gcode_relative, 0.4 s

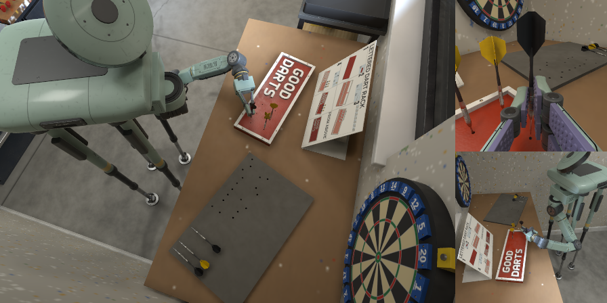R 544 -16 101, 12 -98 -18, -99 -13 1, 5. Base. Camera 406 -584 1096, 2 37 -93, 99 -11 -3

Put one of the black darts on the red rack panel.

G91 G1 X0.3 Y-0.4 Z-6.1 A-3.2 B-0.6 C0.6 S0.0
